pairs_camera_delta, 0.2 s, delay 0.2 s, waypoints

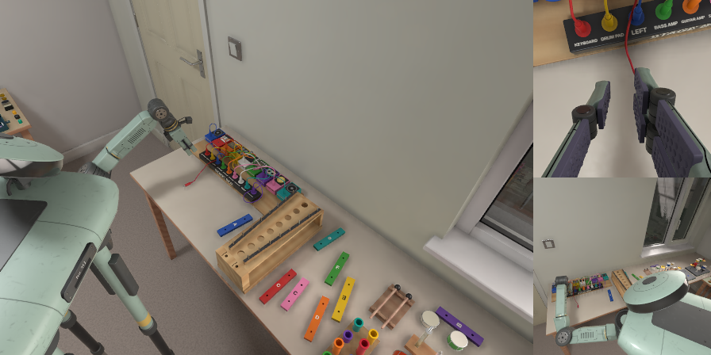R -341 -130 1501, 31 54 78, 50 61 -62, 22. Base. Camera 1108, -1 -72 -70

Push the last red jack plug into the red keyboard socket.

position x=-18 y=+95 z=-3 rotation rx=-10.4 ry=-15.1 rz=+6.8 | base forward=+0 left=+0 turn_left=+0.0
